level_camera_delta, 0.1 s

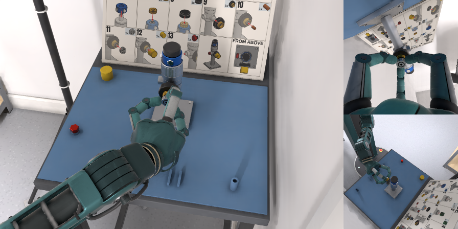R -10 513 510, 17 1 98, -60 -79 11, 20, tips 0 -18 136, 16 9 136, -16 9 136. Base. Camera 613, 0 74 67, 100 1 0

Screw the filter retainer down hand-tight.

R500500500500500501498t500503501i500500501m499500500 B500500500
